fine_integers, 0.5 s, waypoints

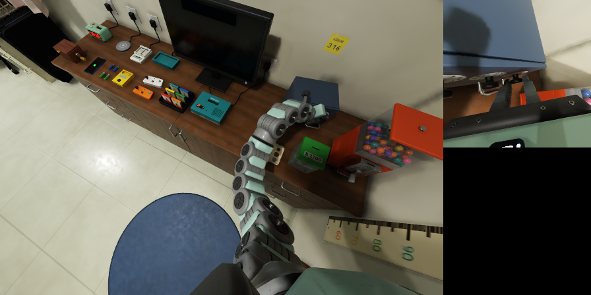R 250 -671 120, -38 -75 -55, -47 -35 81, 25. Base. Camera 263 -36 744, 28 -23 -93, -64 -76 0
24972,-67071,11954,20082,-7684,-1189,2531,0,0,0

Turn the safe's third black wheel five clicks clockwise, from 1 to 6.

24880,-67094,11907,22540,-9768,1026,1530,14,20,1
